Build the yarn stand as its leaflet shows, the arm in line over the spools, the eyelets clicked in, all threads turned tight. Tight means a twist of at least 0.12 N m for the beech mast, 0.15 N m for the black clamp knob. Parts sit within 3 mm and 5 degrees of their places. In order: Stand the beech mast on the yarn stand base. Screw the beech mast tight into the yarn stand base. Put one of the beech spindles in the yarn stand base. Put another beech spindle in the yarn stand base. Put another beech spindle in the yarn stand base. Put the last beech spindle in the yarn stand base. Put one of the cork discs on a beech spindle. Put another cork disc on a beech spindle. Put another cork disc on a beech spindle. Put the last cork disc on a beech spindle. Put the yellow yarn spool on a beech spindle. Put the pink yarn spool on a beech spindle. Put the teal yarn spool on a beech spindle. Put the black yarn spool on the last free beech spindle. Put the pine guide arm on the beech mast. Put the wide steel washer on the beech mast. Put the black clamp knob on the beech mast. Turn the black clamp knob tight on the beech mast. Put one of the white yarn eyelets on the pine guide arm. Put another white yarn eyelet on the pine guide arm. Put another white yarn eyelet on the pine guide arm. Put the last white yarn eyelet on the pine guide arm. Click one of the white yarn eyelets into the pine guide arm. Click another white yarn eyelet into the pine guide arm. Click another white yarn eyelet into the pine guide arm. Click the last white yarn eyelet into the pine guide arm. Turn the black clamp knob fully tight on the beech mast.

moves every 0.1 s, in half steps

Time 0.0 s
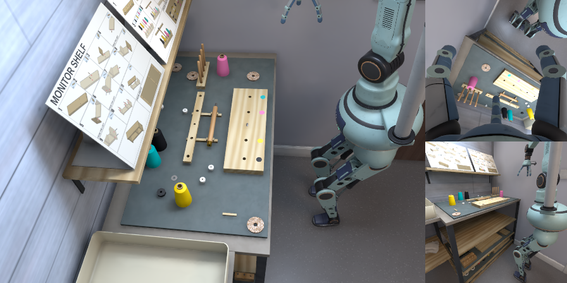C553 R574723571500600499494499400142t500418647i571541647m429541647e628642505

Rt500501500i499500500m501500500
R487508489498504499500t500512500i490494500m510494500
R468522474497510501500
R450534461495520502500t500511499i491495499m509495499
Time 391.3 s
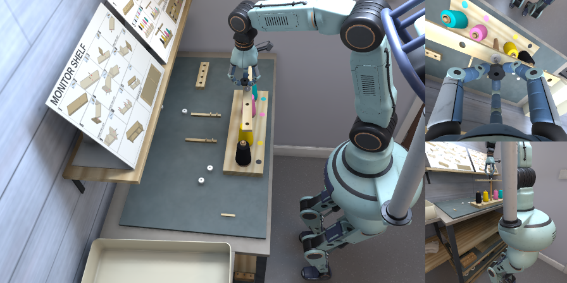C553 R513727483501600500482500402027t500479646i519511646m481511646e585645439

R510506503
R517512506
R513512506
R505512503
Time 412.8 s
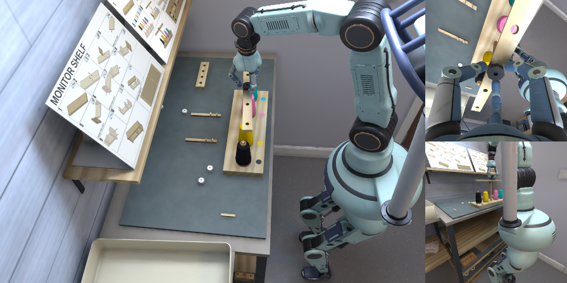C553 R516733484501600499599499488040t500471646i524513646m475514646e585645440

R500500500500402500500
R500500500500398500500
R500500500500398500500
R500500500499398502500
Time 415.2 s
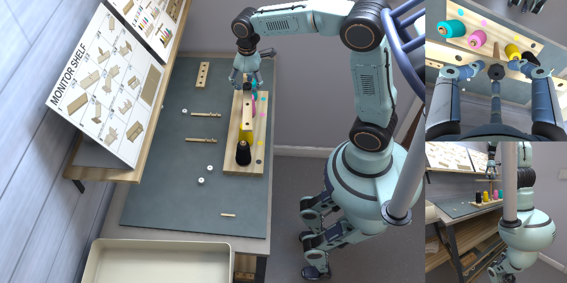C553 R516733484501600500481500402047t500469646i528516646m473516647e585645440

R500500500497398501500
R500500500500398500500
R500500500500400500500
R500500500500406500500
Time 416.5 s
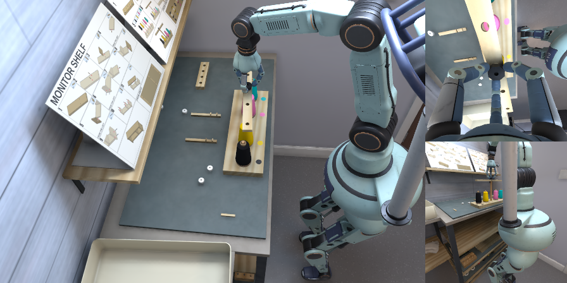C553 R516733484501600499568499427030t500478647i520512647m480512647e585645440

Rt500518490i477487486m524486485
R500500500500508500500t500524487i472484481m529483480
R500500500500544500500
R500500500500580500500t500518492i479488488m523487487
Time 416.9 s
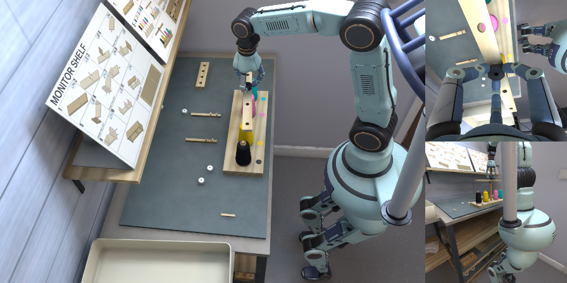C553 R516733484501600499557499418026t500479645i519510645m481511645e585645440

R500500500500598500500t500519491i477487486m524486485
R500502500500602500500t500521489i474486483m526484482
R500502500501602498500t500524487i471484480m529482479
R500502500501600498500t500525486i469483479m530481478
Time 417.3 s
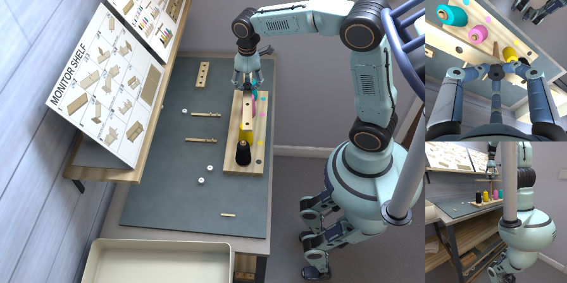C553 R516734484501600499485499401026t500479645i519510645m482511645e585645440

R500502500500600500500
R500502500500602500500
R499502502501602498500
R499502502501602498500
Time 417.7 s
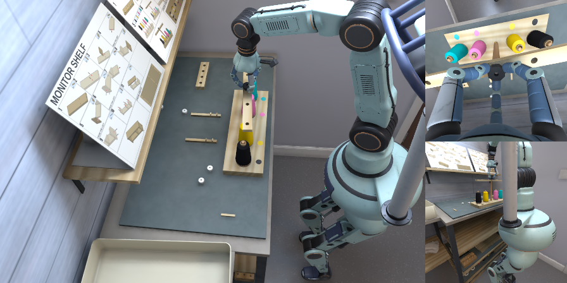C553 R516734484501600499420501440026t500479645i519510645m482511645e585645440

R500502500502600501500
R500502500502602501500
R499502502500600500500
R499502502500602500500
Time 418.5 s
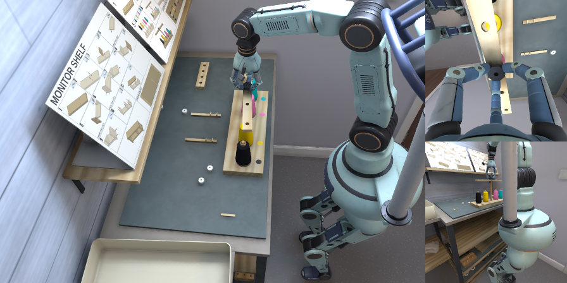C553 R516734484501600499430502572026t500479645i519510645m482510645e585645440

R499502502502602501500
R502502501502602501500
R502502501500602500500
R499502502500602500500
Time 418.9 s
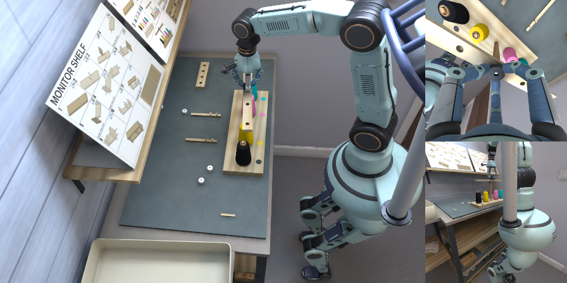C553 R516734484501600499510501599026t500479645i518510645m481510645e585645440

R499502502501600498500
R502502501501602498500
R500502500500604500500
R500502500500602500500
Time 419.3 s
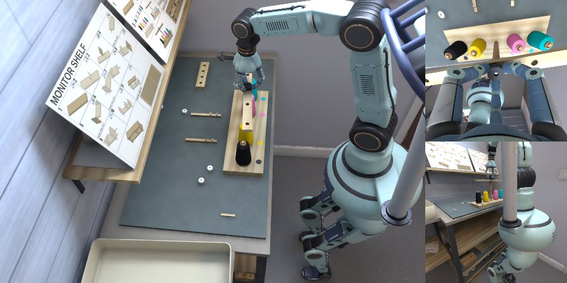C553 R515734484501600499577500563026t500479645i518510645m481510645e585645440

R502502501501600498500
R500502500501600498500
R500502500501602498500
R502502501500596500500
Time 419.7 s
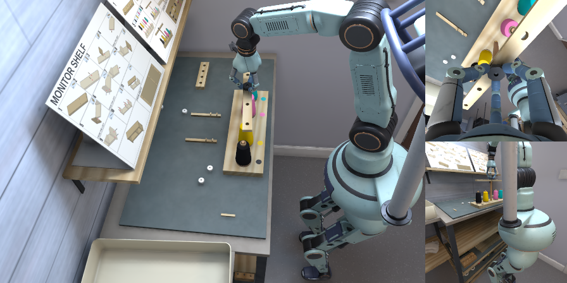C553 R516734484501600499600499502026t500479645i518510645m481510645e585645440

R500502500500558500500
R500502500500520500500
hold
hold
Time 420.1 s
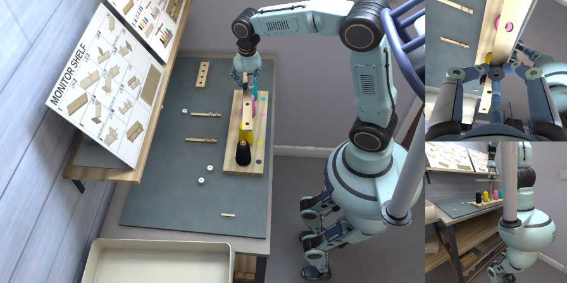C553 R516734484501600499594499466026t500479645i518510645m481510645e585645440

Rt500513494i484491492m516489491
R500500500t500501500i499500500m501500500
R500498500t500498500i502501500m498501500
R500498500500492500500t500496500i503502500m497502500
R500498500500456500500t500492500i506504500m494503500
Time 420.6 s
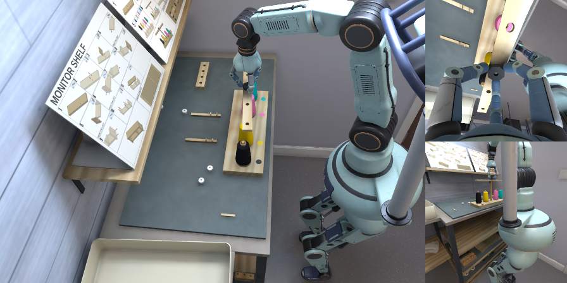C553 R516734484501600499595499469032t500476646i520512645m479512646e585645440

R500498500500420500500t500491501i508504501m493504501
R500500500500402500500t500494501i506503501m495503501
R500500500500398500500
R500500500500396500500m499501500
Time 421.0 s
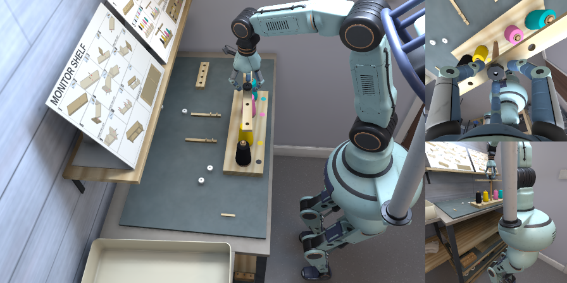C553 R516733484501600499589499545047t500468646i527515646m473515647e585645440

R500500500500398500500
R500500500498398499500
R500500500497400501500
R500500500499400502500
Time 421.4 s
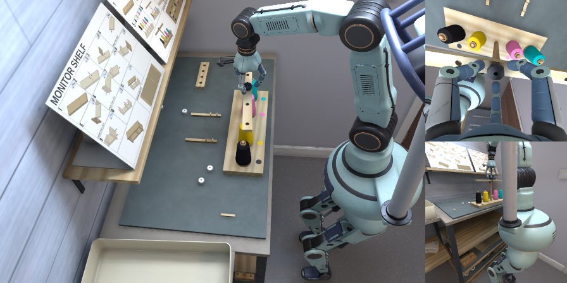C553 R516733484501600499541500591047t500468646i527516646m472516647e585645440

R500500500500398500500
R500500500500398500500
R499500502498398499500
R500500500498398499500
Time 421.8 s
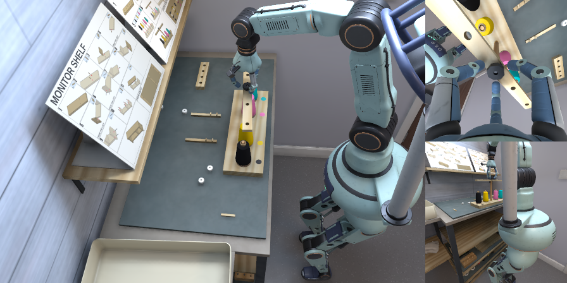C553 R516733485501600499456501590047t500468646i527516646m472516647e585645440

R500502500499398502500
R500500500499400502500
R500500500500400500500
R500500500500398500500
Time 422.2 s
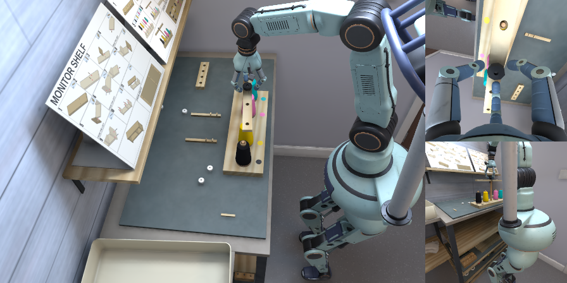C553 R516733484501600499406501534047t500468646i527516646m472516647e585645440

R500500500500398500500
R500500500500398500500
R500500500500398500500
R500500500498398499500
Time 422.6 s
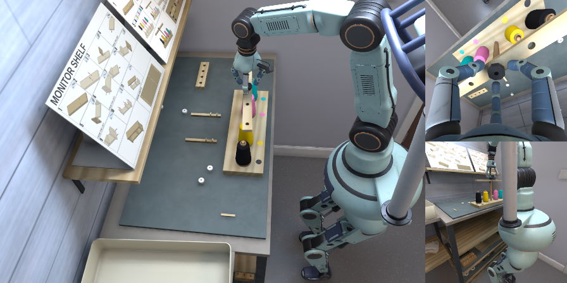C553 R516733484501600499406501467047t500468646i527516646m472516647e585645440

R500500500498398499500
R500500500500398500500
R500500500500400500500
R500500500500400500500
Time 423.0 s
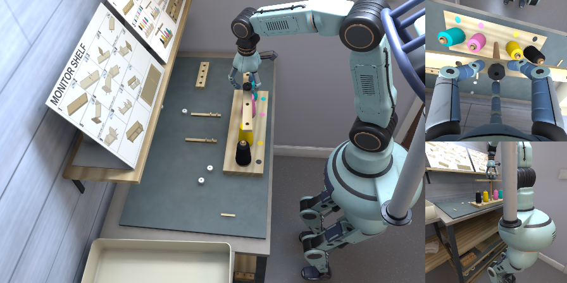C553 R516733484501600499464500407047t500468646i527516646m472516647e585645440

R500500500499406502500
R500500500500440500500
R500500500500480500500
hold
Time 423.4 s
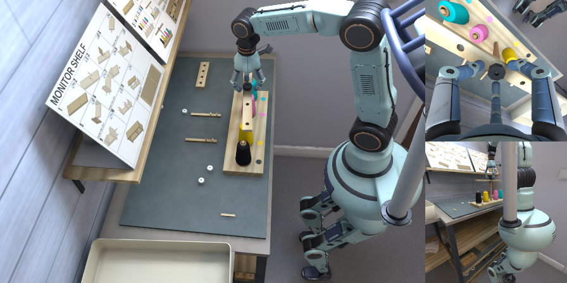C553 R516733484501600499500499400047t500468646i527516646m472516647e585645440

R500500500500500500500
Rt500506500i496498500m505497500
Rt500512500i490495500m510494500
Rt500512500i490495500m510494500
Rt500502500i496498500m504498500
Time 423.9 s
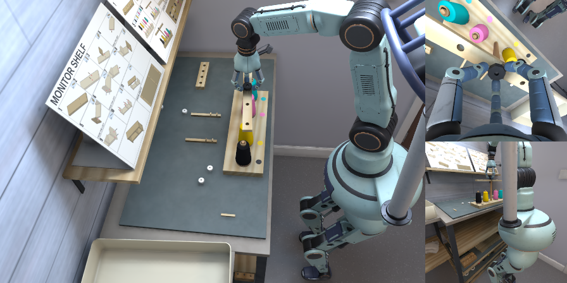C553 R516733484501600499500499400034t500476647i522513646m478512647e585645440

Rt500507497i490494496m511494495
Rt500518491i478487487m523487486
Rt500528484i468481476m533481475
Ri468482477
R500498500500508500500m531482477
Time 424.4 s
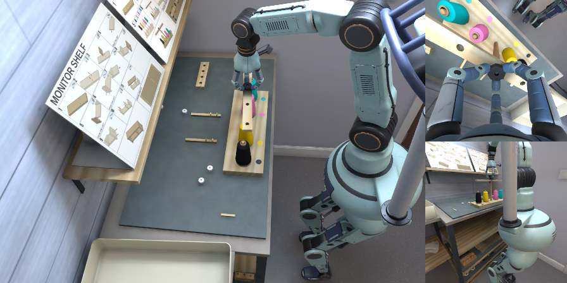C553 R516734484501600499500499400026t500480645i519511645m481511645e585645440

R500498500500546500500t500525486
R500500500500586500500
R500500500500602500500
R500502500500604500500
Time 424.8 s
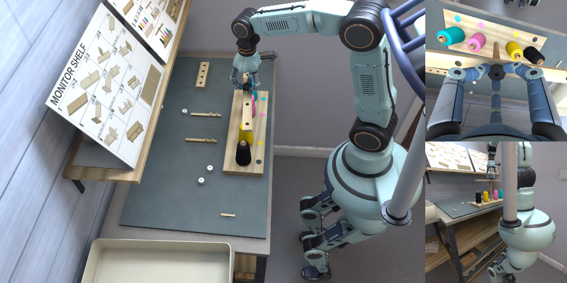C553 R516734485501600499449500414026t500480645i519511645m481511645e585645440

R500502500501608498500
R500502500501608498500
R500502500502608501500
R500502500502608501500
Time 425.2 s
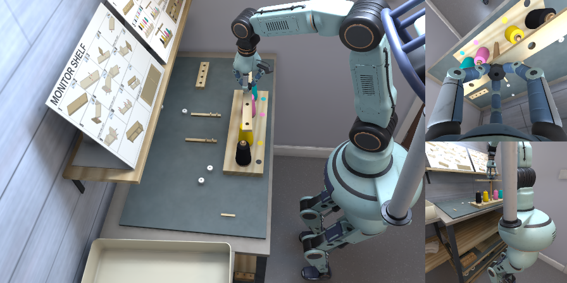C553 R516734484501600499402501478026t500480645i519511645m482511645e585645440

R500502500500608500500
R500502500500608500500
R499502502500608500500
R499502502500604500500
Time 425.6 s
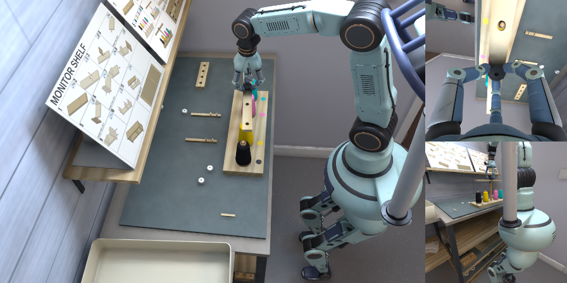C553 R516734484501600499417501556026t500480645i519511645m482511645e585645440

R499502502501608498500
R499502502501608498500
R499502502500606500500
R501502503502608501500
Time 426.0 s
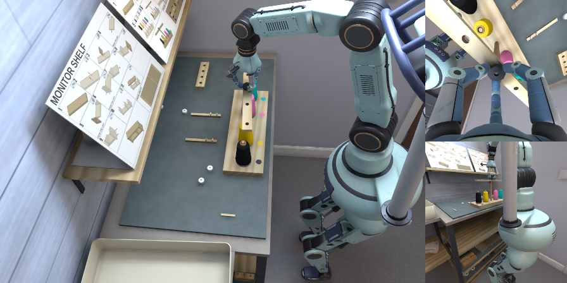C553 R516734484501600499484501599026t500480645i519511645m481510645e585645440

R501502503503608499500
R499502502501606498500
R501502503500606500500
R501502503500598500500
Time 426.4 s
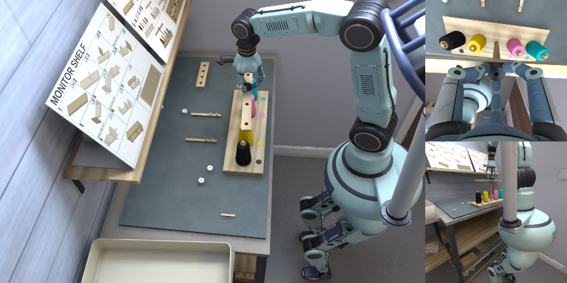C553 R516734484501600499561500579026t500480645i519510645m482511645e585645440

R501502503501562498500m530480479
hold
R501502503500504500500i467485478m528479479
hold
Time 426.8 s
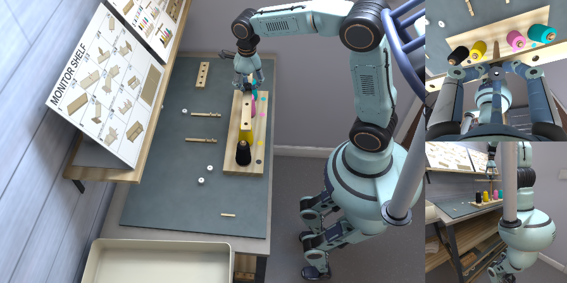C553 R516734484501600499580500560026t500479645i520509645m483512645e585645440

Rt500520490i474488485m522484485
Rt500507497i490496496m508494496
Rt500499500i501500500m499501500
Rt500497500i502501500m498502500
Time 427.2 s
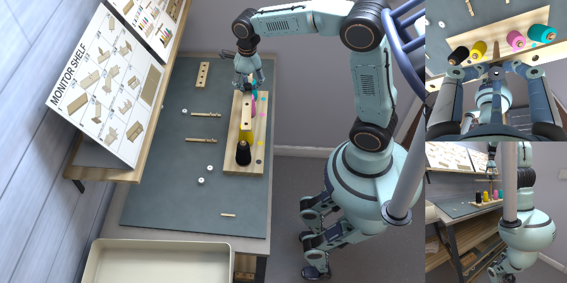C553 R516734484501600499580500560029t500478646i521509646m482512646e585645440

Rt500496500i504502500m496502500
Rt500492500i507506500m492504500
Rt500491501i505506501m492503501
Rt500494501
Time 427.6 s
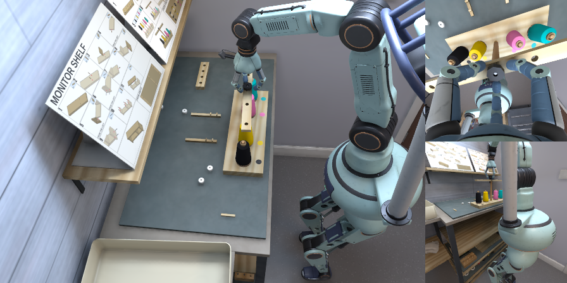C553 R516734484501600499580500560046t500469646i527514646m474516646e585645440

hold
hold
R500496500
R500484500
R500474500
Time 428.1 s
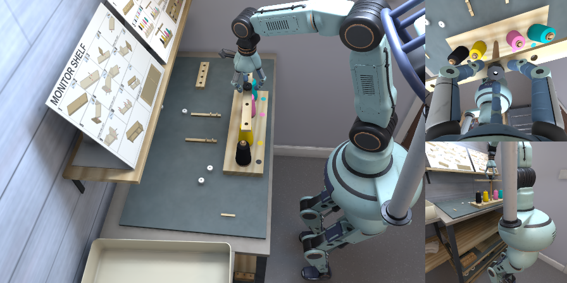C553 R516733484501600499580500560048t500467647i528516646m473516647e585645440

R500472500
R500476500
R500486500
hold
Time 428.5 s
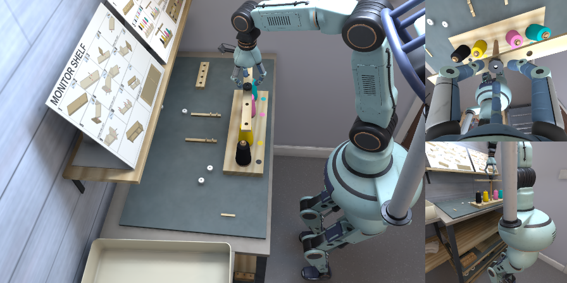C553 R516728484501600499580500560048t500468647i528516646m473516647e586645439

hold
R496498476502496501500t500495500i505503500m495503500
R492496447502492501500t500493500i507504500m493504500
R489496421502486501500t500493500
